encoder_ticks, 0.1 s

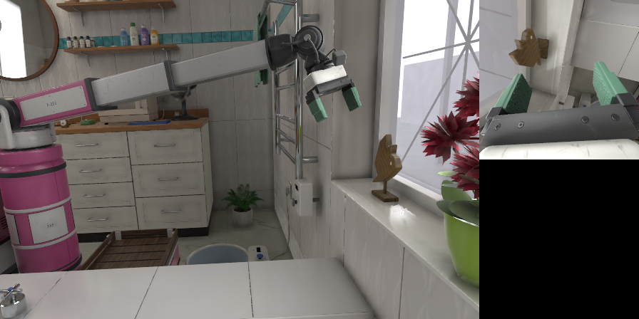R joints 20 98 271 266 -9 -75 53, 1000 -414 902, 31 -28 -91, -92 -33 -22, 92. Camera 743 -1155 943, 1 98 -20, 100 -2 -4
2274,3163,271,266,1943,1193,2656,92

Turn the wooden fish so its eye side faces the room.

done
